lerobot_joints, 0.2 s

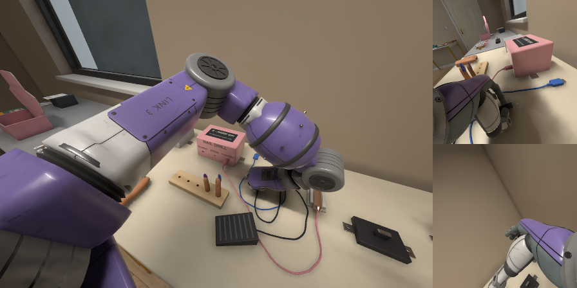R joints 128 68 -35 139 -102 88 -52, 434 -163 410, 53 73 -43, 81 -59 0, 96, tips 15 -12 123, 21 106 124, 4 106 125, -13 107 122. L joints 138 20 -123 99 -90 100 18, 507 170 9, 29 14 -95, 45 -89 1, 0, tips 18 -35 106, 20 -55 108, 7 -45 63, -10 -43 55. Torso joints 307. Base. Head 43 36. Camera 182 60 404, 59 55 -58, 68 -73 0
{"right_j1.pos": 127.8, "right_j2.pos": 68.3, "right_j3.pos": -34.6, "right_j4.pos": 139.1, "right_j5.pos": -102.5, "right_j6.pos": 88.3, "right_j7.pos": -52.2, "right_grip.pos": 100, "right_thumb_x.pos": 14.9, "right_thumb_y.pos": -12.0, "right_thumb_z.pos": 123.1, "right_index_x.pos": 21.1, "right_index_y.pos": 105.6, "right_index_z.pos": 124.2, "right_middle_x.pos": 3.9, "right_middle_y.pos": 106.3, "right_middle_z.pos": 125.3, "right_ring_x.pos": -12.5, "right_ring_y.pos": 106.7, "right_ring_z.pos": 121.6, "left_j1.pos": 137.6, "left_j2.pos": 20.0, "left_j3.pos": -123.2, "left_j4.pos": 99.4, "left_j5.pos": -89.6, "left_j6.pos": 100.0, "left_j7.pos": 18.0, "left_grip.pos": 0, "left_thumb_x.pos": 17.7, "left_thumb_y.pos": -34.7, "left_thumb_z.pos": 105.9, "left_index_x.pos": 20.0, "left_index_y.pos": -55.2, "left_index_z.pos": 107.7, "left_middle_x.pos": 6.7, "left_middle_y.pos": -44.6, "left_middle_z.pos": 62.6, "left_ring_x.pos": -10.0, "left_ring_y.pos": -42.8, "left_ring_z.pos": 55.4, "t1.pos": 307.3, "forward.pos": 0.0, "left.pos": 0.0, "turn_left.pos": 0.0, "pan.pos": 42.9, "tilt.pos": 35.8}

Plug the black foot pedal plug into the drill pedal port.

{"right_j1.pos": 127.9, "right_j2.pos": 68.2, "right_j3.pos": -34.6, "right_j4.pos": 139.1, "right_j5.pos": -102.5, "right_j6.pos": 88.4, "right_j7.pos": -52.2, "right_grip.pos": 100, "right_thumb_x.pos": 14.9, "right_thumb_y.pos": -12.0, "right_thumb_z.pos": 123.1, "right_index_x.pos": 21.1, "right_index_y.pos": 105.6, "right_index_z.pos": 124.3, "right_middle_x.pos": 3.9, "right_middle_y.pos": 106.3, "right_middle_z.pos": 125.3, "right_ring_x.pos": -12.6, "right_ring_y.pos": 106.7, "right_ring_z.pos": 121.6, "left_j1.pos": 141.2, "left_j2.pos": 22.4, "left_j3.pos": -123.1, "left_j4.pos": 104.0, "left_j5.pos": -90.1, "left_j6.pos": 101.8, "left_j7.pos": 18.9, "left_grip.pos": 0, "left_thumb_x.pos": 19.6, "left_thumb_y.pos": -43.8, "left_thumb_z.pos": 101.7, "left_index_x.pos": 20.7, "left_index_y.pos": -46.1, "left_index_z.pos": 102.4, "left_middle_x.pos": 6.8, "left_middle_y.pos": -43.9, "left_middle_z.pos": 63.1, "left_ring_x.pos": -9.9, "left_ring_y.pos": -42.7, "left_ring_z.pos": 55.6, "t1.pos": 307.4, "forward.pos": 0.1, "left.pos": 0.0, "turn_left.pos": 0.0, "pan.pos": 42.8, "tilt.pos": 35.8}
